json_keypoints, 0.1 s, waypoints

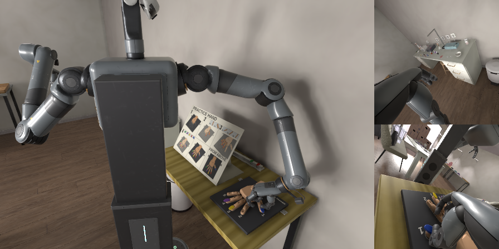R -101 -472 31, 6 17 -98, 35 92 18, 12, tips 17 27 107, 26 66 109, 6 44 75, -13 40 67. L 373 450 440, 0 0 -100, -100 0 0, 96, tips 17 13 122, 29 -106 123, 6 -107 125, -18 -107 121. Base. Camera -716 -105 716, 91 -9 -42, -10 -99 0
{"right": {"points": [-107.6, -492.2, 148.7, -106.3, -486.6, 27.7, -95.2, -457.1, 33.4], "thumb": [16.7, 26.6, 106.9], "index": [25.7, 66.1, 109.5], "middle": [5.6, 44.1, 74.6], "ring": [-13.1, 39.9, 66.8]}, "left": {"points": [373.4, 450.5, 560.4, 315.4, 450.5, 440.5, 431.4, 450.4, 440.4], "thumb": [16.9, 12.6, 122.0], "index": [29.1, -106.0, 123.5], "middle": [5.6, -106.9, 124.6], "ring": [-18.0, -107.0, 121.0]}, "base": [0.0, 0.0, 0.000]}

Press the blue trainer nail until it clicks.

{"right": {"points": [-107.5, -492.1, 144.2, -106.2, -487.5, 23.2, -94.9, -457.5, 28.8], "thumb": [16.8, 26.2, 107.4], "index": [25.8, 66.2, 109.4], "middle": [5.6, 44.1, 74.2], "ring": [-13.3, 39.9, 66.2]}, "left": {"points": [373.7, 450.4, 560.3, 315.6, 450.4, 440.4, 431.6, 450.3, 440.3]}, "base": [0.1, 0.0, 0.001]}
